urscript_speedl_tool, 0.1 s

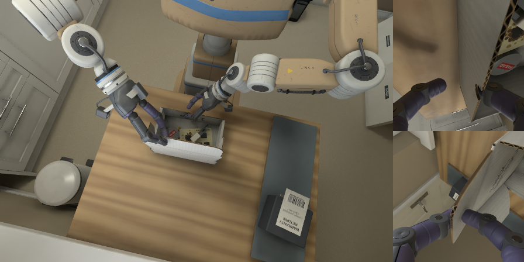R -57 452 114, 57 58 -58, 15 62 77, 1, tips 0 -7 145, 0 11 146. L 3 666 271, -60 79 -10, -17 -26 -95, 27, tips 0 23 146, 0 -21 147. Base. Camera 1547, 4 96 28, 100 -5 0

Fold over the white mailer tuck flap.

speedl(in_tool([-0.025, 0.053, -0.029, 0.54, -0.01, -0.49]), a=5) # right
rq_move(255) # right
set_thumb([0.000, 0.000, 0.000]) # right
set_index([0.000, 0.000, 0.000]) # right
speedl(in_tool([0.000, 0.000, 0.000, 0.00, 0.00, 0.00]), a=5) # left
rq_move(202) # left
set_thumb([0.000, 0.000, 0.000]) # left
set_index([0.000, 0.000, 0.000]) # left
set_base([0.000, 0.000, 0.00])
